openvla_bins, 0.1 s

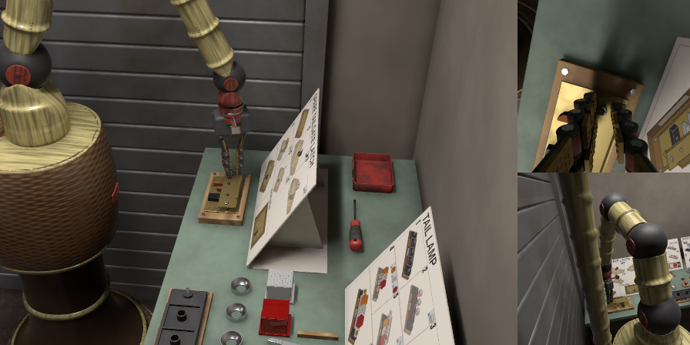R -69 -12 1719, 1 80 59, 97 -14 18, 16. Base. Camera 1078, 0 -80 -59

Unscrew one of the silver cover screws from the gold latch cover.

128 129 128 128 163 153 30 128 128 128
